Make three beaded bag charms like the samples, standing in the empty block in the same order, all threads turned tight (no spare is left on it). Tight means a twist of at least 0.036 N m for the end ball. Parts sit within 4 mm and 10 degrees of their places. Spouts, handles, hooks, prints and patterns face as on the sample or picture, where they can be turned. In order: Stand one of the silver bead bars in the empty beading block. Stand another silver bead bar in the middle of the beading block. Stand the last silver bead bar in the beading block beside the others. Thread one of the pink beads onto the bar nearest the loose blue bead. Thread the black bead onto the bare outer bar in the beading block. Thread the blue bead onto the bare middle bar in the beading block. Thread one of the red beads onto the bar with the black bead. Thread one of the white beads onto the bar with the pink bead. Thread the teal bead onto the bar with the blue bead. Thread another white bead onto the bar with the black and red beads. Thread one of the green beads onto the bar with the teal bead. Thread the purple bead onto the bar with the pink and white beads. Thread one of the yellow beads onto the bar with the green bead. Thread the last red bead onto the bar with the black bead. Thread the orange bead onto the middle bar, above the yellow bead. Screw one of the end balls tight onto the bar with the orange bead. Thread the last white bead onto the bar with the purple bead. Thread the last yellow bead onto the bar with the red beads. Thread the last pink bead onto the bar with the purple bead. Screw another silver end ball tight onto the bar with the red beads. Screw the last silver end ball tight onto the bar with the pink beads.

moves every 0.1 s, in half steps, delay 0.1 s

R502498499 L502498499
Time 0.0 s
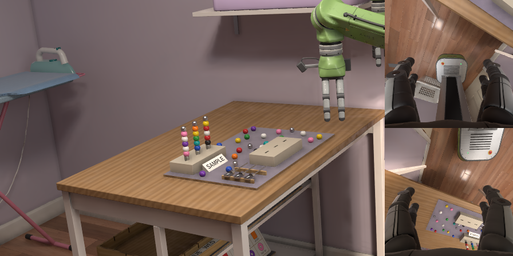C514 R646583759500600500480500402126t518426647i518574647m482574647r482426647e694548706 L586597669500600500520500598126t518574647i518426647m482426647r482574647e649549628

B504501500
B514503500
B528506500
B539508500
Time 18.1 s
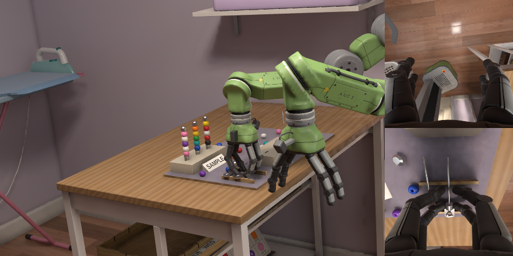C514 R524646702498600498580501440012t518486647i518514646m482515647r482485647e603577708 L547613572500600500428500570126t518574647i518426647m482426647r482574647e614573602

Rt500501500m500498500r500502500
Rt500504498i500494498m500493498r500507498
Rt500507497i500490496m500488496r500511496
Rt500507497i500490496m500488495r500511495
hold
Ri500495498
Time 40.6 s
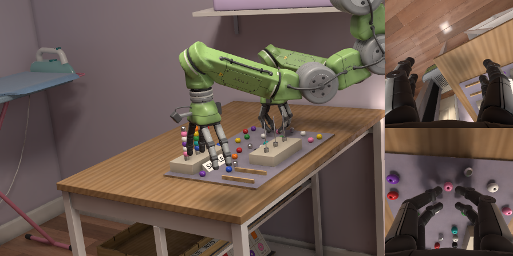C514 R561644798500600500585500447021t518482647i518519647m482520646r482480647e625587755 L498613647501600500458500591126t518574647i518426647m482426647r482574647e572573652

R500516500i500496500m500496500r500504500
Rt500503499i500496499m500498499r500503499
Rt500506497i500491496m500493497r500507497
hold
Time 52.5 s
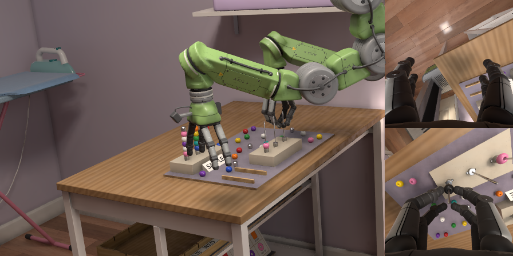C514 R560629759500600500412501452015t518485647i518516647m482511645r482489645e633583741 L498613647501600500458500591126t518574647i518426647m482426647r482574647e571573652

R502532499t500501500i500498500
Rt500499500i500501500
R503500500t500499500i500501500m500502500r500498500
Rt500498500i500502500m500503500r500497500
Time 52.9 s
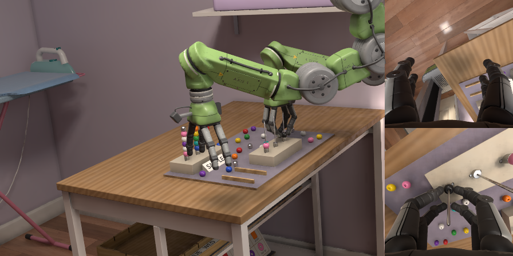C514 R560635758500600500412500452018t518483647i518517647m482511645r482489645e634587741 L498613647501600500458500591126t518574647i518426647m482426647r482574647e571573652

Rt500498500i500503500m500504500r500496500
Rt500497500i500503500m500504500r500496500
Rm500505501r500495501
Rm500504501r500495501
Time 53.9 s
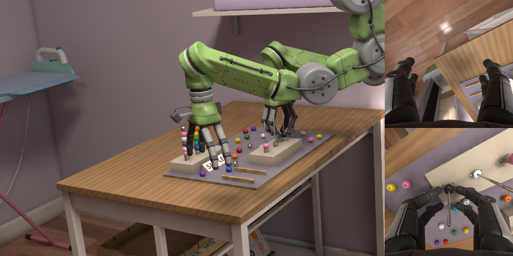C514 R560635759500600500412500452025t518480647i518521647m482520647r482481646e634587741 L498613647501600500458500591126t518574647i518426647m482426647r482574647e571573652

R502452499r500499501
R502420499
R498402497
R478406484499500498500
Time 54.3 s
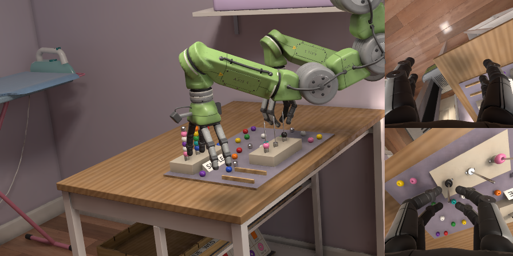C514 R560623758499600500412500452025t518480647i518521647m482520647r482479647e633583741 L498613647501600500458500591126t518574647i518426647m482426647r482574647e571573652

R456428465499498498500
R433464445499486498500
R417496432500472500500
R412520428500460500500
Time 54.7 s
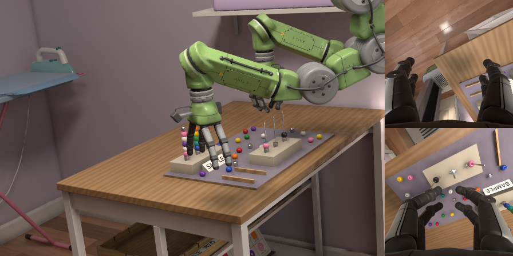C514 R549611750501600500415501447025t518480647i518521647m482520647r482479647e623574741 L498613647501600500458500591126t518574647i518426647m482426647r482574647e571573652

R414534429500450503500
R417544429500444503500
R418550431500444503500
R421556434498444504500
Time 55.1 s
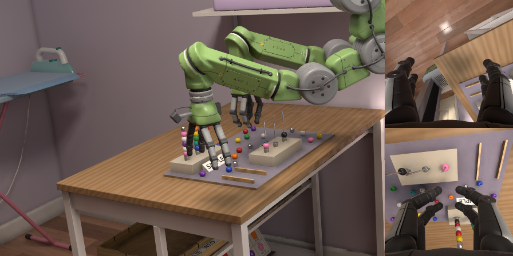C514 R530619735502600501440502420025t518480647i518521647m482520647r482479647e607573737 L498613647501600500458500591126t518574647i518426647m482426647r482574647e571573652

R423562437497446502500
R427570439498452504500
R434570446498462504500
R455562461498478504500
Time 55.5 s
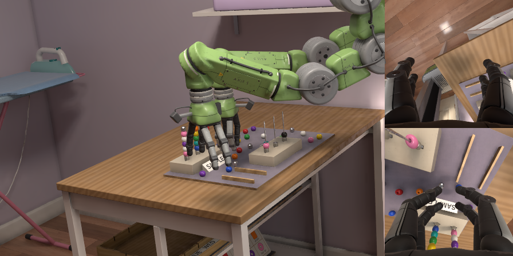C514 R516630723502600501469501405025t518480647i518521647m482520647r482479647e592569731 L498613647501600500458500591126t518574647i518426647m482426647r482574647e572573652

R474546477498490504500
R490528490
hold
hold
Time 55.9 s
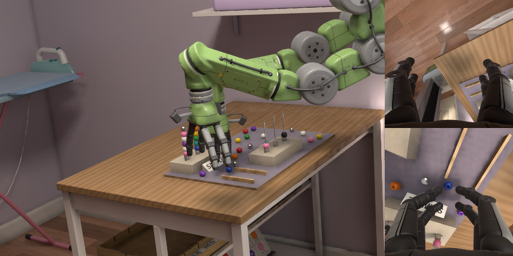C514 R509641717501600500479500402025t518480647i518521647m482520647r482479647e583564727 L498613647501600500458500591126t518574647i518426647m482426647r482574647e572573652

hold
hold
hold
R501512502501500502500
R501524502501498502500t500504500i500496500m500497500r500504500
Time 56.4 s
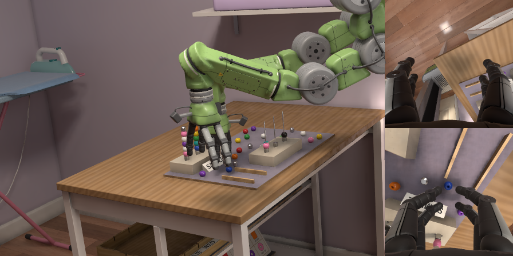C514 R509641717501600500479500402025t518480647i518521647m482520647r482479647e584564728 L498613647501600500458500591126t518574647i518426647m482426647r482574647e572573652

R504528502t500506500i500494500m500495500r500506500
R503524500m500495500
R503516500t500503499i500496499m500496499r500504499
Ri500497499m500498500
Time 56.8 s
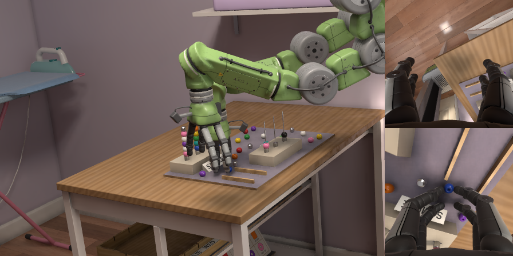C514 R508646718500600500480500402016t518484647i518517647m482517647r482484647e582563727 L498613647501600500458500591126t518574647i518426647m482426647r482574647e572573652

Rt500502499r500501500
Rt500501500i500499500m500498500r500502500
Rt500502499i500497499m500498499
Rt500506498i500492497m500493497r500507497
Rt500507498i500491497m500493497r500507497
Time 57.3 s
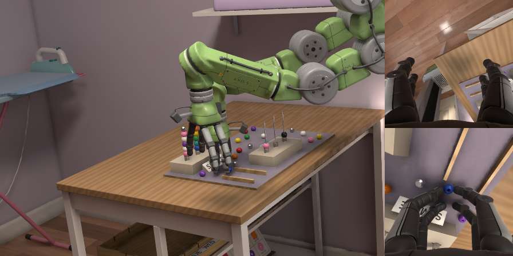C514 R508647717500600500480500402016t518484647i518516647m482513646r482487646e582563727 L498613647501600500458500591126t518574647i518426647m482426647r482574647e572573652

Rm500494498
hold
hold
R507482503
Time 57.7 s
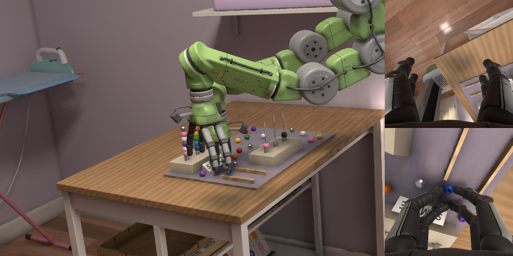C514 R508647718500600500480500402015t519485647i518516646m482507644r482493644e582563727 L498613647501600500458500591126t518574647i518426647m482426647r482574647e572573652

R511458505498494501500
R523430511500478503500
R537410518500462500500
R555406525502446499500
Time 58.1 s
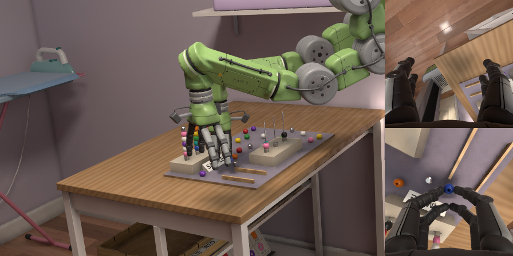C514 R511637719499600500490500400015t519485647i518516646m482507644r482493644e587567728 L498613647501600500458500591126t518574647i518426647m482426647r482574647e572573652

R564412531502434499500
R574424535500428497500
R580430539500428497500
R585440543500428497500
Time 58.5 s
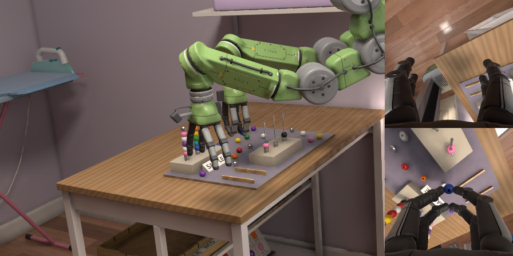C514 R524619726499600500536500407015t519485647i518516646m482507644r482493644e599571732 L498613647501600500458500591126t518574647i518426647m482426647r482574647e572573652

R589448545500430497500
R593460547500440497500
R591474545503452498500
R572496535503470498500
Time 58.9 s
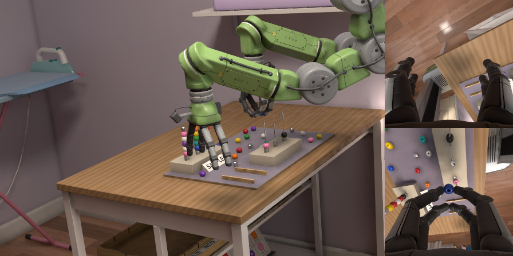C514 R542609735498600500574501432015t519485647i518516646m482507644r482493644e615569736 L498613647501600500458500591126t518574647i518426647m482426647r482574647e571573652

R545514522500486497500
R523516511
Re506496501
hold
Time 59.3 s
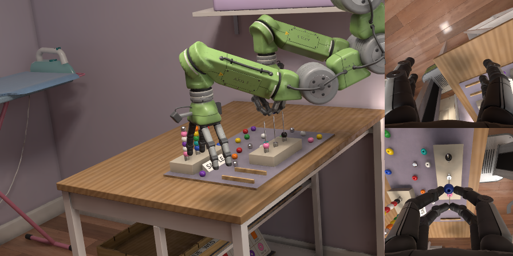C514 R551611739499600500580501440015t519485647i518516646m482507644r482493644e625570737 L498613647501600500458500591126t518574647i518426647m482426647r482574647e571573652

hold
hold
hold
R502510499
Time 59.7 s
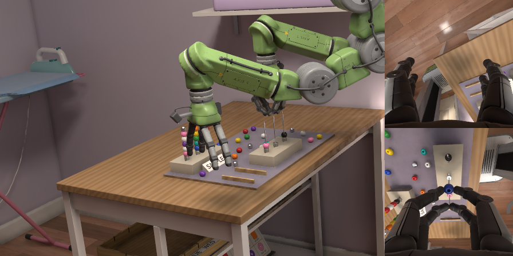C514 R551611739500600500580500440015t519485647i518516646m482507644r482493644e625569737 L498613647501600500458500591126t518574647i518426647m482426647r482574647e571573652

R500522497
R500538497
R502550499500500500500
R503566500
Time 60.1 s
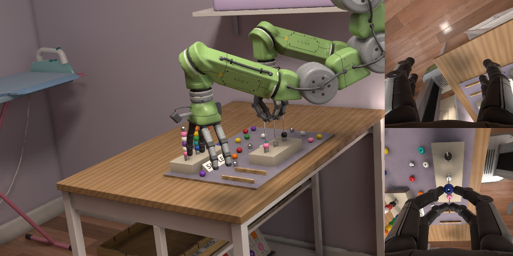C514 R550617738500600500580500440015t519485647i518516646m482507644r482493644e625572737 L498613647501600500458500591126t518574647i518426647m482426647r482574647e571573652

R503576500
R503570500
R503554500t500504498i500493498
R503530500t500501499i500498499m500499500r500501500
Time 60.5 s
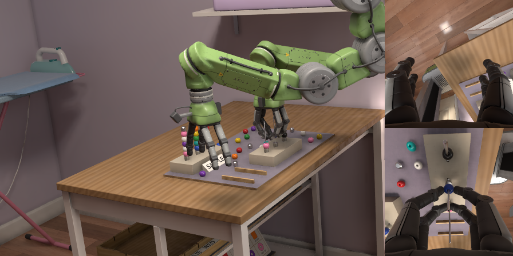C514 R550632738500600500580500440015t519485647i518516646m482507644r482493644e626579737 L498613647501600500458500591126t518574647i518426647m482426647r482574647e571573652

R503510500t500499500i500501500m500501500r500499500
Rt500499500m500502500r500498500
Rt500498500i500502500m500503500r500497500
Rt500498500i500502500m500503500r500497500
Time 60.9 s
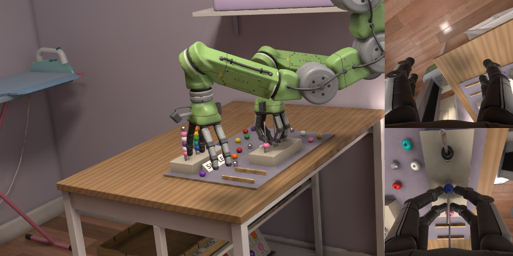C514 R550635738500600500580500440018t519483647i518517647m482508644r482492644e627581737 L498613647501600500458500591126t518574647i518426647m482426647r482574647e571573652

Rt500496500i500504500m500507501r500493501
Rt500497500i500503500m500508502r500492502
Ri500501500m500508502r500492502
hold
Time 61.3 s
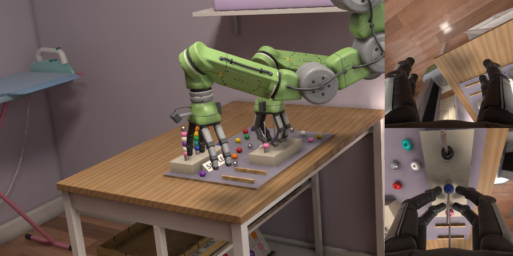C514 R550635738500600500580500440025t519480647i518521647m482515645r482485645e627581737 L498613647501600500458500591126t518574647i518426647m482426647r482574647e571573652

Rm500503501r500496501
Rm500502501
hold
hold
R501480502
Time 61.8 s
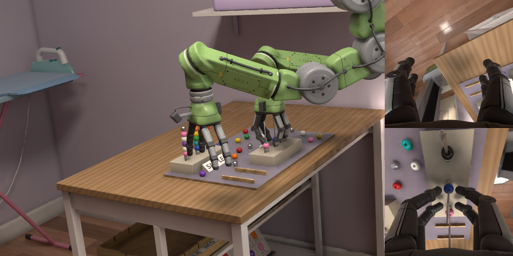C514 R550635738500600500580500440025t519479647i518520647m482520647r482480646e627581737 L498613647501600500458500591126t518574647i518426647m482426647r482574647e571573652

R501456502
R503428500
R503412500
R501418504
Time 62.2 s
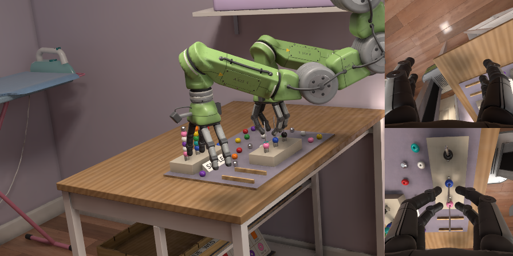C514 R550624738499600500580501440025t519479647i518520647m482520647r482480646e627577737 L498613647501600500458500591126t518574647i518426647m482426647r482574647e571573652

R499436516
R493466542
R485488572
R479506591
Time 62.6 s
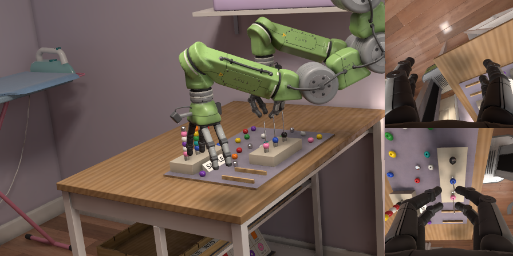C514 R549613744500600500580500440025t519479647i518520647m482520647r482480646e624571738 L498613647501600500458500591126t518574647i518426647m482426647r482574647e571573652

R477516598
R478524600
R478526600
R477530598
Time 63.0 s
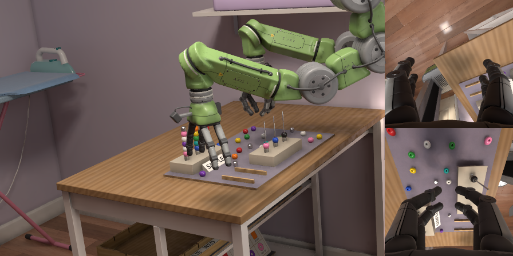C514 R544616762500600499580499440025t519479647i518520647m482520647r482480646e618570745 L498613647501600500458500591126t518574647i518426647m482426647r482574647e571573652

R478532597
R478534597
R478536597
R477540595
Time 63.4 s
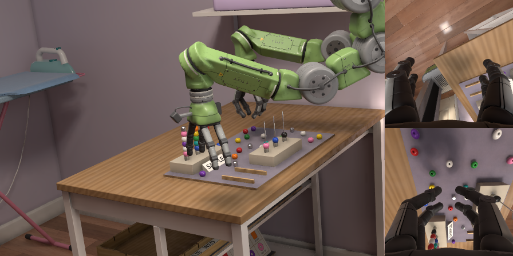C514 R539624785501600499580499440025t519479647i518520647m482520647r482480646e610569754 L498613647501600500458500591126t518574647i518426647m482426647r482574647e572573652

R478542592
R480546588
R481550580
R486546559
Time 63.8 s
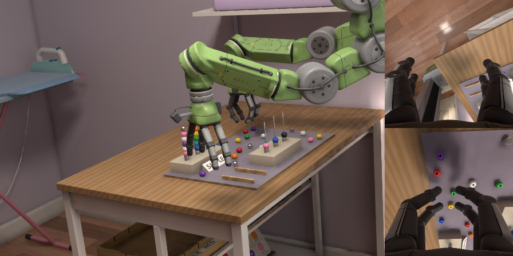C514 R534634804501600499580499440025t519479647i518520647m482520647r482480646e602567765 L498613647501600500458500591126t518574647i518426647m482426647r482574647e572573652

R492538537
R498522514
R500506503
R502498499
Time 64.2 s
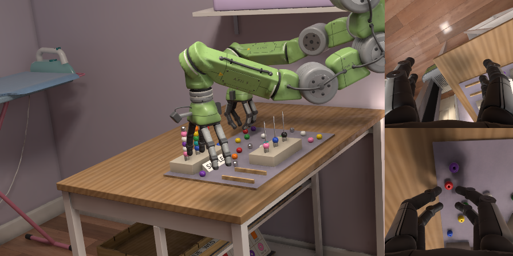C514 R532640811500600500580500440025t519479647i518520647m482520647r482480646e597564771 L498613647501600500458500591126t518574647i518426647m482426647r482574647e572573652

hold
R502502499
R502512499500498500500
R502524496t500503500i500497500m500497500r500502500
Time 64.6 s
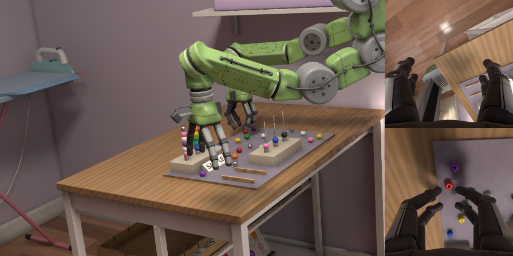C514 R532641811500600500580500440025t519479647i518520647m482520647r482480646e597565771 L498613647501600500458500591126t518574647i518426647m482426647r482574647e572573652

R502530496t500505500i500495500m500495500r500505500
R503528498t500505500i500495500m500495500
R503516500t500501500i500499500m500498500r500501500
Rt500504498i500494498m500494498r500505498
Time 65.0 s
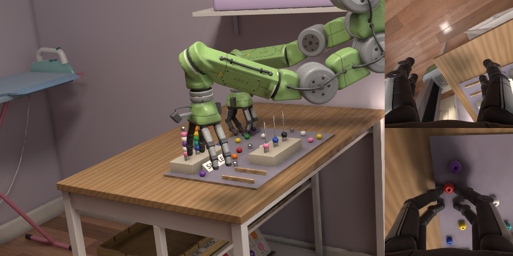C514 R532646811500600500581500441017t519483647i518517647m482516647r482483647e596565771 L498613647501600500458500591126t518574647i518426647m482426647r482574647e572573652

Rt500506498i500491497m500492497r500507497
Rt500506498
Ri500491497m500495498
Rr500503499
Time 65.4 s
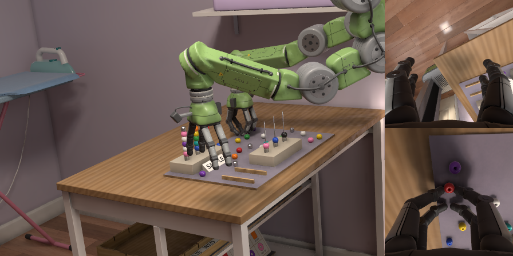C514 R532647811500600500581500441015t519485646i518516646m482509644r482490644e596565772 L498613647501600500458500591126t518574647i518426647m482426647r482574647e572573652

Rr500502500
hold
hold
R507482490
R514462478
